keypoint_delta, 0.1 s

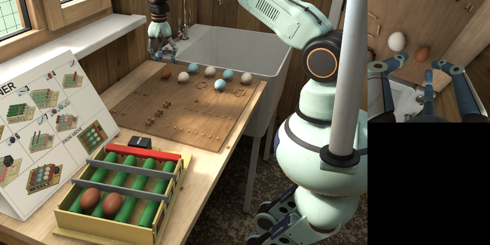R -94 543 1325, 0 100 -1, -91 0 41, 40, tips 0 -54 147, 13 8 147, -13 7 147. Base. Camera 650, 0 55 84, 100 0 0

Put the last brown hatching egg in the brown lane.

R501523510503500500495500504t500499500i500499500m500500500
